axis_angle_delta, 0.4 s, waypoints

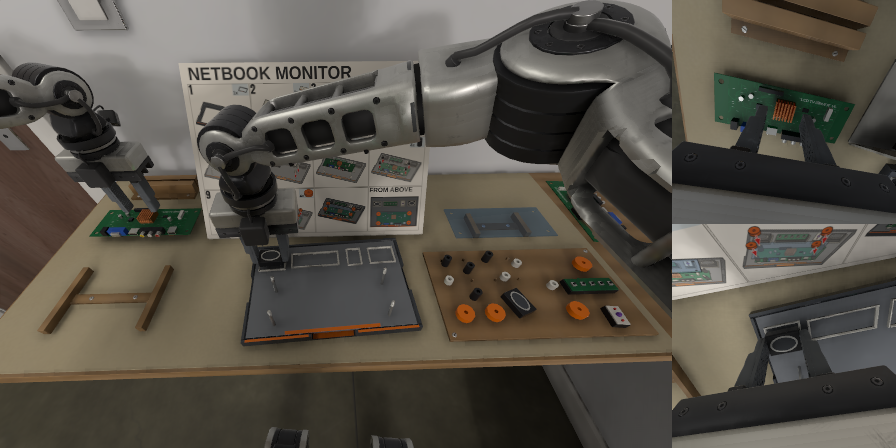R 380 134 892, 0 0 -100, 15 -99 0, 39. L 469 406 906, 0 0 -100, 9 -100 0, 41. Base. Head 4 47. Camera 119 5 1255, 68 4 -73, 7 -100 0

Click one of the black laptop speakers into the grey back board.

right position: 0.0 0.0 -2.0; rotation: 0.65 -0.72 0.22 0.3; gripper: 2.9
left position: 0.0 0.0 0.0
base: 0.0 0.0 0.0
